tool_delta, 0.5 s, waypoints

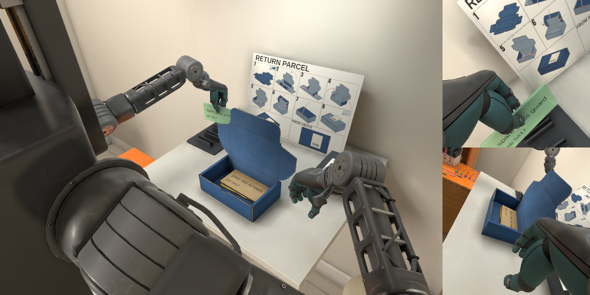R 163 587 547, -2 100 6, -44 -6 90, 41, tips 15 19 124, 21 75 126, 4 75 126, -13 75 122. L -51 586 1075, 0 100 0, -74 0 -68, 0, tips 16 -38 124, 20 -54 125, 4 -51 124, -12 -48 121. Base. Camera 1525, -4 58 81, 100 8 0

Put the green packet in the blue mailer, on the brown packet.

R501499500500500500501t500500500i500499500m500499500r500500500 L515616472517500500501t501481493i499512496m500505498r501502499 B500500500
